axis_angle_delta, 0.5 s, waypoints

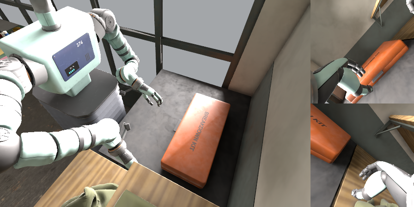R 473 -213 856, 0 0 -100, 94 -35 0, 36, tips 13 15 104, 18 64 105, 3 64 105. L 407 95 885, 42 0 -91, -91 1 -42, 34, tips 12 -16 105, 18 -63 105, 4 -62 105. Base. Camera 673 -361 1527, -32 55 -77, 88 47 -3

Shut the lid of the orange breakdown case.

done
